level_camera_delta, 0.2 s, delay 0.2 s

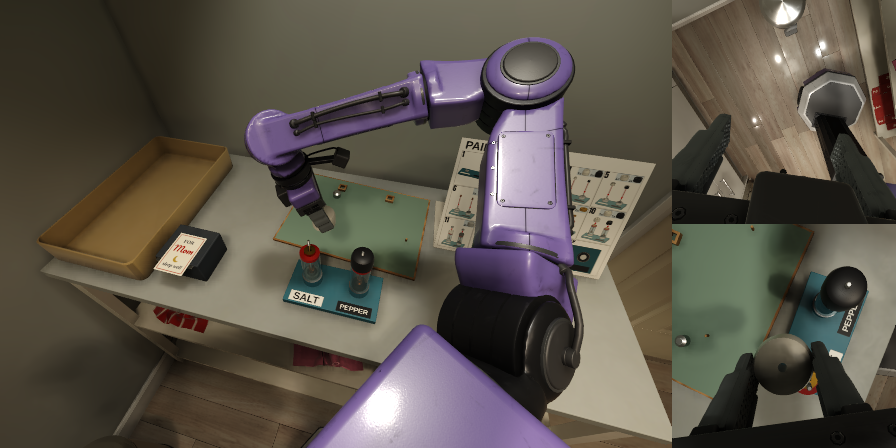R -29 454 410, 33 94 10, 26 0 -96, 49. L -531 223 -147, 0 100 0, 73 0 69, 94. Base. Head -43 50. Camera 681, 0 76 65, 100 0 0

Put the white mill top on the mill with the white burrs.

R466515470499497500490 L500500500500500500500 B500500500
